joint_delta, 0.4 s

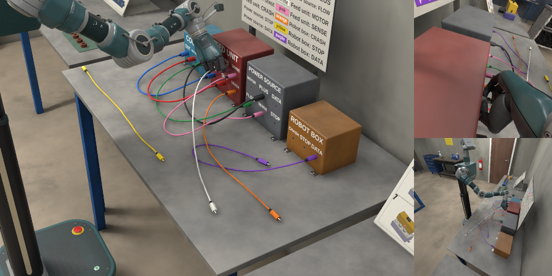R joints 47 -1 -43 55 -9 -102 136, 658 -79 102, 36 0 -93, -15 -99 -6, 1, tips 14 36 105, 18 58 108, 7 46 62, -10 43 56, -22 42 51. Torso joints 808. Base. Camera -196 -1547 989, 39 72 -57, 88 -48 0

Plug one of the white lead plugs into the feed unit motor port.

R480530513602496425490506t500494500i499505500m500499501r500500500l500500500 B500500500
